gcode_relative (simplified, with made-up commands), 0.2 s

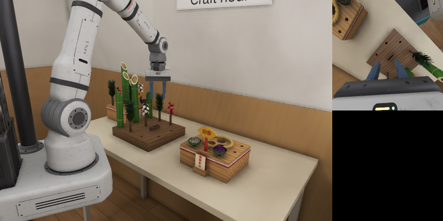R 447 240 226, -1 -1 -100, -94 34 1, 43. Base. Camera 69 -748 507, 37 87 -31, 92 -39 1

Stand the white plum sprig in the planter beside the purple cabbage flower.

G91 G1 X-7.4 Y32.8 Z-1.4 A0.2 B0.0 C13.8 S42.7
